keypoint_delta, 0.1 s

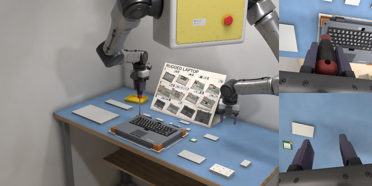R 427 710 1547, 6 98 17, 94 0 -33, 52. L -6 627 1800, 0 100 0, 71 0 -70, 31. Base. Camera 829, 0 34 94, 100 1 0

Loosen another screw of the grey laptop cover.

R499500500 L499501499484500531518500469 B500500500
